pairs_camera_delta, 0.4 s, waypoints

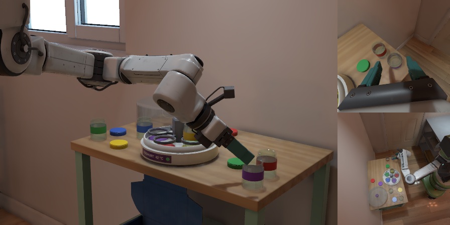R 173 94 1116, 73 61 32, 21 25 -95, 68. Camera 469, 0 -97 -25

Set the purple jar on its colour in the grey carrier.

position x=+26 y=+28 z=+14 rotation rx=+0.0 ry=+0.0 rz=+0.0
